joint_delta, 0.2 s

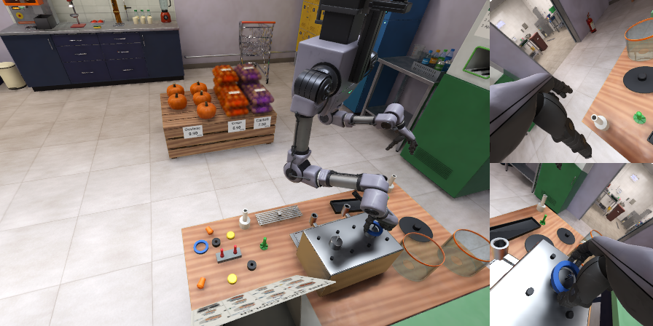R joints -2 4 116 35 -92 -51, 408 -193 239, 0 0 -100, 49 87 0, 60, tips 15 9 124, 24 84 125, 5 84 125, -12 43 56, -28 40 51. L joints -21 7 133 -14 -81 33, 340 340 292, 0 0 -100, -87 -50 0, 96, tips 15 12 123, 26 -105 124, 5 -106 125, -16 -106 122, -40 -102 103. Torso joints 607. Base. Camera 388 -985 1038, -49 59 -64, 75 66 3

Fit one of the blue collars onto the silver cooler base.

R498499491499509493485t502522497i499487499m500489498r500500500l500500500 B500500500
